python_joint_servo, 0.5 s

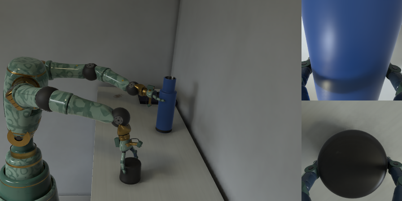R joints -45 124 31 56 -66 65 -65, 478 -499 958, 25 -19 -95, -59 -81 0, 66, tips 0 -38 97, 0 39 98. L joints 105 -6 -110 40 -18 -12 39, 661 -136 1067, 83 -56 0, 56 83 0, 71, tips 0 39 97, 0 -43 97. Torso joints 300. Camera 368 -1389 1567, 16 91 -38, 99 -13 9
right.servo_j([-0.788, 2.166, 0.540, 0.971, -1.156, 1.127, -1.133])
right.gripper.move(0.066)
right.move_thumb(0.000, -0.038, 0.097)
right.move_index(0.000, 0.039, 0.098)
left.servo_j([1.825, -0.102, -1.925, 0.701, -0.306, -0.208, 0.684])
left.gripper.move(0.071)
left.move_thumb(0.000, 0.039, 0.097)
left.move_index(0.000, -0.043, 0.097)
torso.move(0.300)

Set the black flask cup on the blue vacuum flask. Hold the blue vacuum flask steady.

right.servo_j([-0.779, 2.153, 0.581, 0.971, -1.185, 1.161, -1.148])
right.gripper.move(0.051)
right.move_thumb(0.000, -0.011, 0.094)
right.move_index(0.000, -0.004, 0.088)
left.servo_j([1.856, -0.105, -1.953, 0.706, -0.261, -0.204, 0.682])
left.gripper.move(0.051)
left.move_thumb(0.000, 0.009, 0.093)
left.move_index(0.000, 0.002, 0.089)
